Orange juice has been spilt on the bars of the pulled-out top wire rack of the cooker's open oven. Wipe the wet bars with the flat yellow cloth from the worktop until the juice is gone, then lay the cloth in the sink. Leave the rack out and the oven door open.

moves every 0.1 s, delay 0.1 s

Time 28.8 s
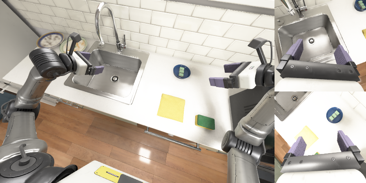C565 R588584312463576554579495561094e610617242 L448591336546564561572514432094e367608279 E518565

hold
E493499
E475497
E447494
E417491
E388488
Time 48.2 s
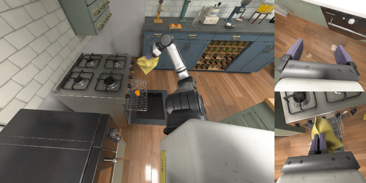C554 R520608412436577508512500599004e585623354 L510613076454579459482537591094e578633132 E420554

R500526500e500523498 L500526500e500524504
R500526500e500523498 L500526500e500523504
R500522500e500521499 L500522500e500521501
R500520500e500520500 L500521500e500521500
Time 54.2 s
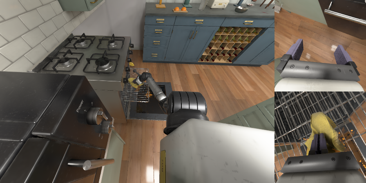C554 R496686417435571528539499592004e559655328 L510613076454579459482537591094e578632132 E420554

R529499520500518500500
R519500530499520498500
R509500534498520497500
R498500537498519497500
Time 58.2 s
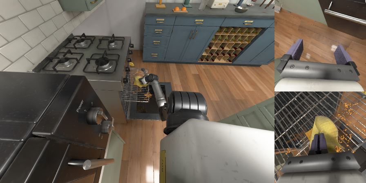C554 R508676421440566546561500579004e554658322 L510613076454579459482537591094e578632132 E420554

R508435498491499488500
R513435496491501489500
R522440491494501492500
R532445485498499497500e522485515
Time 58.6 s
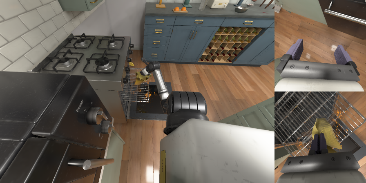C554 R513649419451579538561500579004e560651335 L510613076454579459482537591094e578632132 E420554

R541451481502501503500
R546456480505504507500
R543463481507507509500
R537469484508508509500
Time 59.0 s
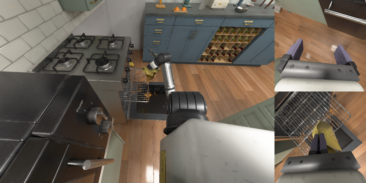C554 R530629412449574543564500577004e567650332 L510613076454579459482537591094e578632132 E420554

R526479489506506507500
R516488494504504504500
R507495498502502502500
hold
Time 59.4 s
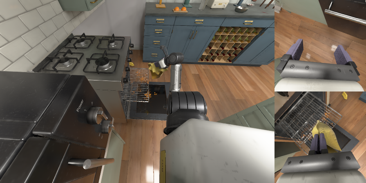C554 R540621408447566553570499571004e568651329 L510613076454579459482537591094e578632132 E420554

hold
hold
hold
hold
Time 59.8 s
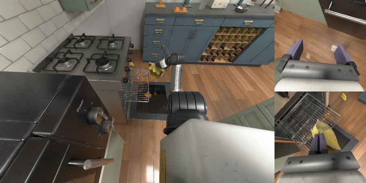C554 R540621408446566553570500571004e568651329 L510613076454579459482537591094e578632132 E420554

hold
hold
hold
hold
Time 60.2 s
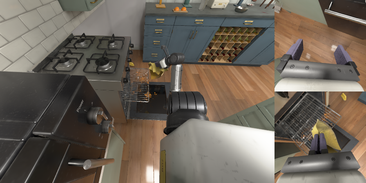C554 R540621408446566553570500571004e568651329 L510613076454579459482537591094e578632132 E420554

hold
hold
hold
hold
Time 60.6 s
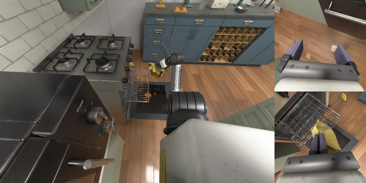C554 R540621408446566553570500571004e568651329 L510613076454579459482537591094e578632132 E420554

hold
hold
hold
hold
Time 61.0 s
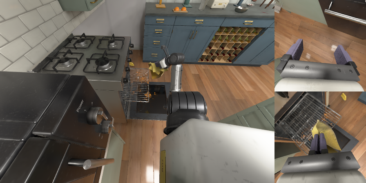C554 R540621408446566553570500571004e568651329 L510613076454579459482537591094e578632132 E420554

hold
hold
hold
hold
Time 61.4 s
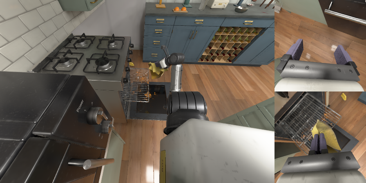C554 R540621408446566553570500571004e568651329 L510613076454579459482537591094e578632132 E420554

hold
hold
hold
hold
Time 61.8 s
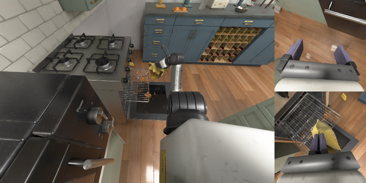C554 R540621408446566553570500571004e568651329 L510613076454579459482537591094e578632132 E420554

hold
hold
hold
hold
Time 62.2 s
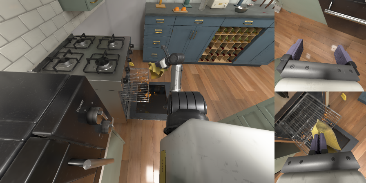C554 R540621408446566553570500571004e568651329 L510613076454579459482537591094e578632132 E420554

hold
hold
R496512504499503500500
R492525509498507499500e494507489
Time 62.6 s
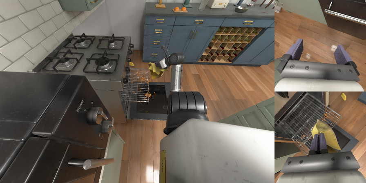C554 R540621408447566553570500571004e567652328 L510613076454579459482537591094e578632132 E420554

R488539513497509497500e490510487
R486547516496511496500e483511488
R485552517494512495500e464513491
R485552518493512495500e446513494
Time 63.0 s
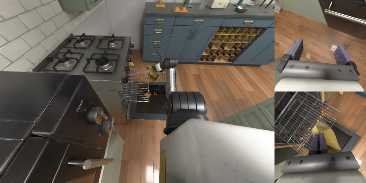C554 R535638414457571556580500561004e559656324 L510613076454579459482537591094e578632132 E420554

R485553517495511496500e440511492
R486554514497509498500e454508489
R490555510499508499500e473506484
R495556507500507500500e486506482
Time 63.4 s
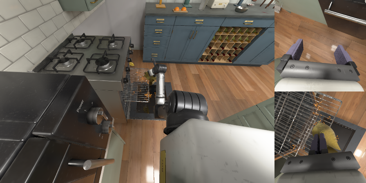C554 R529661421468576556587501549004e540660319 L510613076454579459482537591094e578632132 E420554

R499554503502506500500e492505482
R498549503502504501500e494504486
R492536510502503501500
R485521520502502501500
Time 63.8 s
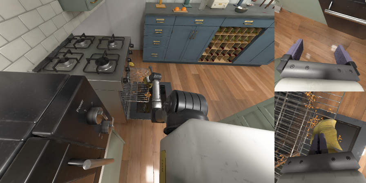C554 R527683423472575560591500542004e537661315 L510613076454579459482537591094e578632132 E420554

R480507529502501500500
R480501534502501501500
R486500536502500501500
R493500536502500501500
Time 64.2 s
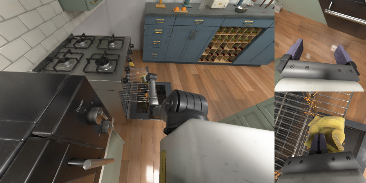C554 R519686435472573562591500541004e532657326 L510613076454579459482537591094e578632132 E420554

R499500537502500501500e503483535
R502500538e506480536
R498500538501500500500
R490499537502500500500
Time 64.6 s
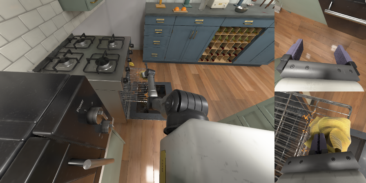C554 R519686451471571564591500541004e533648342 L510613076454579459482537591094e578632132 E420554

R482500533
R476500529501501501500
R470500522
R466500513
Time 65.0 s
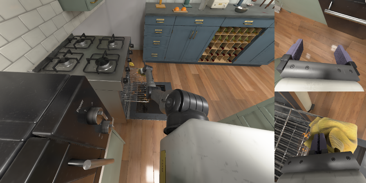C554 R511686465471570565591500541004e528636356 L510613076454579459482537591094e578632132 E420554

R464500500
R467501488
R478502475
R490501466500499500500
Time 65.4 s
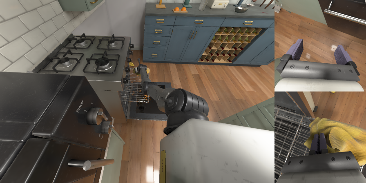C554 R497686464471570565591500541004e520638352 L510613076454579459482537591094e578632132 E420554

R502501462e493533457
R510501462500498500500e495529459
R516501464499498500500
R520501465499497499500
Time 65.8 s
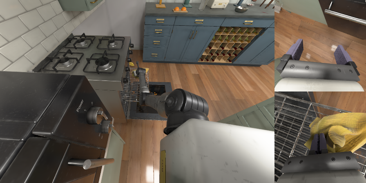C554 R498685448469570565590500543004e518650335 L510613076454579459482537591094e578632132 E420554

R522501466499497499500
R521502465499496499500
R516501464499495500500
R513501463499495500500
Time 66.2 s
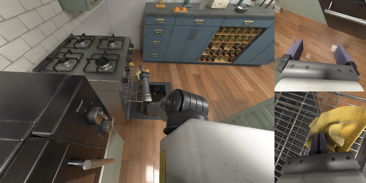C554 R506686434467571562588500548004e523658322 L510613076454579459482537591094e578632132 E420554

R510501462498495499500e514513468
R508501461498495499500e515511468
R506501461499494499500
R504501461499494499500
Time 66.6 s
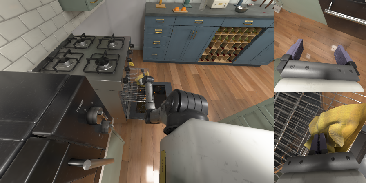C554 R509686418463573558584500554004e528663308 L510613076454579459482537591094e578632132 E420554

R501501461499494499500
R499501461499495500500
R495501461499495500500
R489501462499495500500
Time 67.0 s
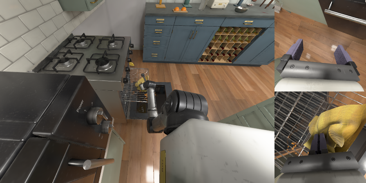C554 R510686401459573554580500561004e531665293 L510613076454579459482537591094e578632132 E420554

R482501466499496500500e497500471
R475501470499497500500e493499474
R470501476499497500500
R466500481
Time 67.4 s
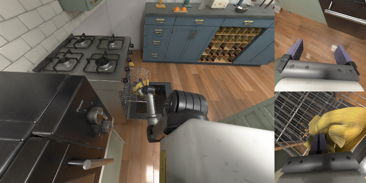C554 R502686387456574551576500565004e527664282 L510613076454579459482537591094e578632132 E420554

R464500489500498500500
R463501497
R465500509500499500500
R471500519500499500500
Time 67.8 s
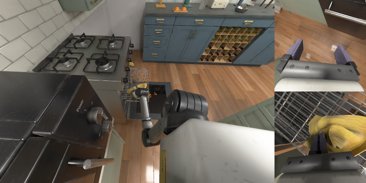C554 R487686384455574550575500567004e518662282 L510613076454579459482537591094e578632132 E420554

R486500529
R504500533501499500500e504501533
R521500530e515503529
R531500522e520504521
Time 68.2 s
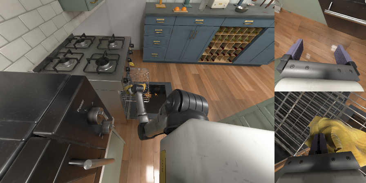C554 R483686396454574550574500568004e518663294 L510613076454579459482537591094e578632132 E420554

R536498511e522504511
R535497504
R522498500
hold
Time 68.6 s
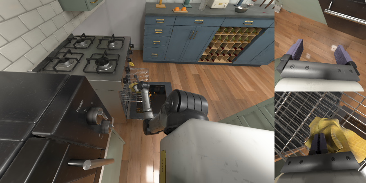C554 R497685400454574550574500568004e526664297 L510613076454579459482537591094e578632132 E420554

hold
hold
R500500500
hold
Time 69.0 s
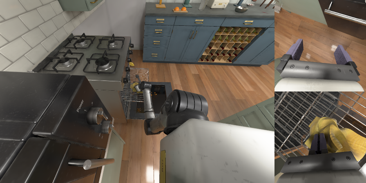C554 R497685400454574550574500568004e526664296 L510613076454579459482537591094e578632132 E420554

R501500500
hold
hold
hold
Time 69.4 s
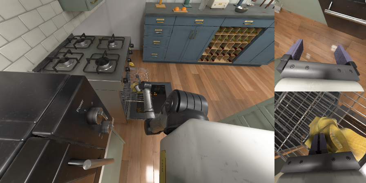C554 R498685400454574550574500568004e526664296 L510613076454579459482537591094e578632132 E420554

R506484499
R511467498
R513453498
R512447497500499501500e505499514
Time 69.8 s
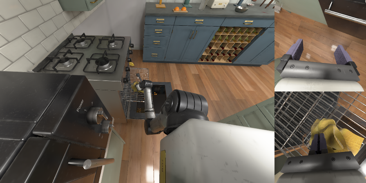C554 R501676399454574550574500568004e526664298 L510613076454579459482537591094e578632132 E420554

R513444496e507499518
R517446494e507498520
R525451491e510498519
R532456488
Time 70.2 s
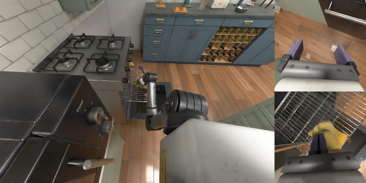C554 R507653397453573550573500568004e530663306 L510613076454579459482537591094e578632132 E420554

R541464485
R546470484
R549475483e527499510
R550478482e540499506
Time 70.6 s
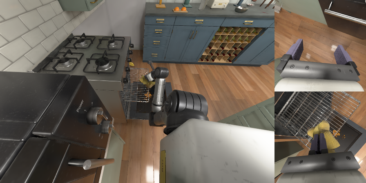C554 R524639390453573550573500568004e538663311 L510613076454579459482537591094e578632132 E420554

R552481482501500500500e558497498
R552483482e571493490
R550483483e575487484
R545485484e570482480
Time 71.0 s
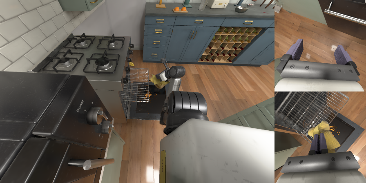C554 R546630383454573550573500568004e565660308 L510613076454579459482537591094e578632132 E420554

R533488488e555483480
R521493493500500501500e538486484
R510496497e520492491
hold
